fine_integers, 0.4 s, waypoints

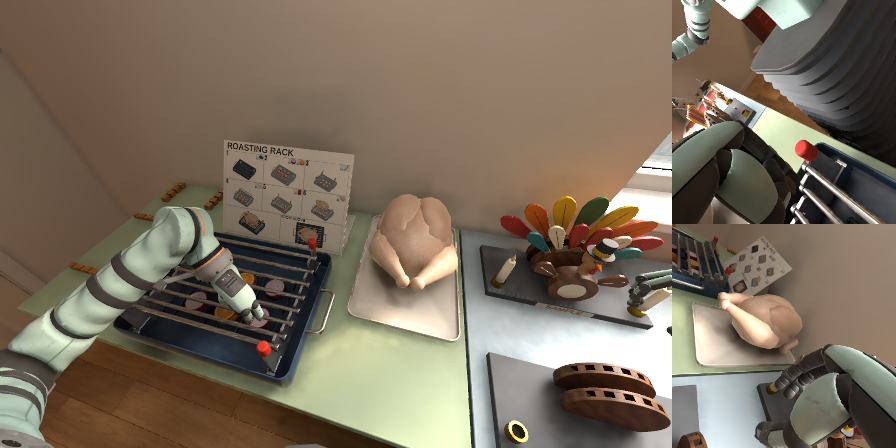R 444 -367 250, -5 19 -98, 77 64 9, 36, tips 12 15 104, 18 64 105, 3 64 105. L 319 261 160, 1 0 -100, 28 96 0, 0, tips 18 -37 67, 15 -40 104, 5 -37 63. Base. Head 16 37. Camera 134 23 628, 70 22 -68, 27 -96 -3
44444,-36725,25042,-12654,-27294,-2327,3564,1201,1545,10402,1802,6384,10545,346,6354,10507,31929,26118,16050,4381,31056,45,0,1801,-3691,6741,1471,-3968,10412,502,-3658,6284,0,0,0,2755,6430

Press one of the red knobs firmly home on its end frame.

44496,-36653,25043,-12677,-27340,-2354,3511,1211,1541,10403,1801,6387,10543,319,6288,10514,28896,22318,15309,8007,30386,75,0,1888,-3790,6801,1476,-3932,10491,482,-3626,6311,0,-34,1,2661,6492
